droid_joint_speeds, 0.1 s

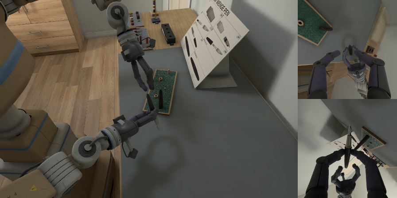R joints 61 30 -88 86 9 -9 -66, 574 -29 111, 67 72 -20, -64 42 -64, 10, tips 0 -13 145, 0 14 146. L joints 105 19 -108 81 -38 6 -74, 558 37 164, 38 -53 -76, 46 -61 65, 36, tips 0 27 146, 0 -26 147. Torso joints 459. Base. Camera 601 -396 560, -7 69 -72, 100 5 -5

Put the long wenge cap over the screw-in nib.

[-0.09, 0.00, 0.11, 0.00, -0.03, 0.01, 0.29, 1.00, 0.000, 0.000, 0.000, 0.000, 0.000, 0.000, -0.24, 0.05, 0.37, -0.20, -0.39, -0.10, 1.38, 0.71, 0.000, 0.000, 0.000, 0.000, 0.000, 0.000, 0.000, 0.000, 0.000, 0.00]
